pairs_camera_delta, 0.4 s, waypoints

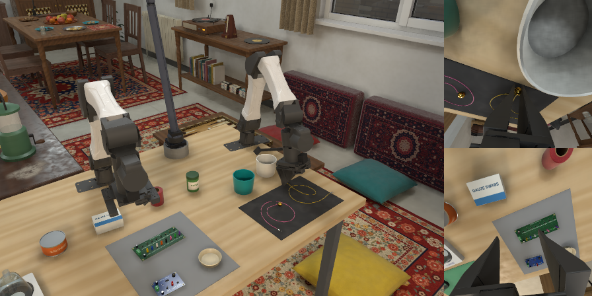R -252 157 980, 1 86 51, 89 -24 38, 75. L 220 118 1262, 17 93 32, 65 -35 68, 13. Camera 731, 0 -87 -49

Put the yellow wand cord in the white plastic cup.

L: position x=+1 y=-13 z=-8 rotation rx=-2.2 ry=+1.2 rz=-0.8 grip=-3
